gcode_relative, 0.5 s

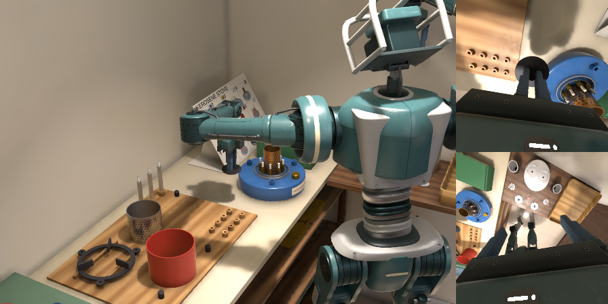R 524 -242 517, 0 0 -100, 0 -100 0, 110. L 437 383 154, 0 1 -100, 81 -59 -1, 13. Base. Camera -1281 575 1101, 88 -9 -46, -12 -99 -3

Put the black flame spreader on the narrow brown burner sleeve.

T2 G91 G1 X59.8 Y-100.1 Z36.6 A0.0 B0.0 C0.0 S0.0
